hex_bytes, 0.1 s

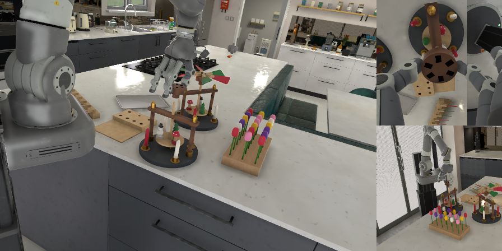R 0 292 933, -2 100 -4, -61 -4 -79, 52, tips 0 -39 175, 30 95 176, 0 37 178, -30 95 176. Base. Camera 569, 6 43 90, 99 -14 0

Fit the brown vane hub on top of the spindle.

7F07F982A800800800C0E800800800800800800800800800800800800800800800
